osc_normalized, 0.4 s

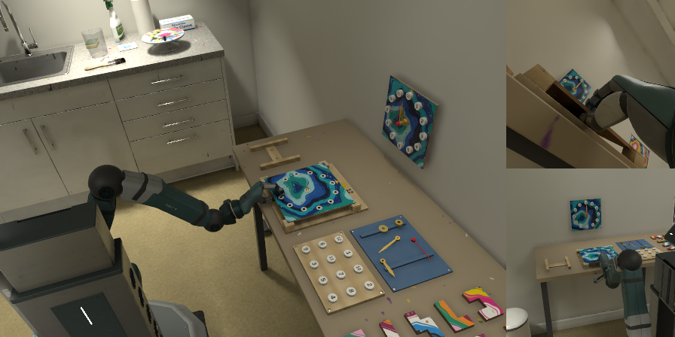R 46 -634 24, -4 -93 -35, -2 -35 94, 1, tips 16 35 123, 21 51 124, 5 53 124. Base. Camera -860 -344 872, 77 -18 -61, -29 -95 -9

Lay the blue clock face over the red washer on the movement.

[0.005, -0.029, 0.025, 0.000, 0.000, 0.000, 0.84, -0.040, -0.287, 0.158, 0.013, 0.191, 0.098, 0.006, 0.133, 0.063, -0.001, 0.000, -0.001]
